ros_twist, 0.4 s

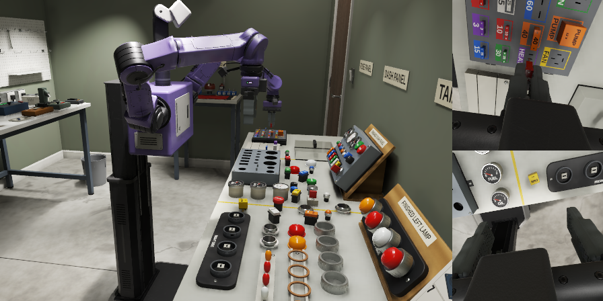R 430 -311 304, 0 0 -100, 0 -100 0, 94. L 464 510 105, 0 -1 -100, 100 0 0, 8. Base. Camera 535 -1384 520, -16 94 -29, 99 17 1

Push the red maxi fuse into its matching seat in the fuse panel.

right_twist: {linear: {x: 0.000, y: 0.000, z: 0.000}, angular: {x: 0.00, y: 0.00, z: 0.00}}
right_gripper: {position: 0.094}
left_twist: {linear: {x: 0.011, y: 0.183, z: -0.045}, angular: {x: 0.00, y: 0.00, z: 0.00}}
left_gripper: {position: 0.000}
cmd_vel: {linear: {x: 0.000, y: 0.000}, angular: {z: 0.000}}
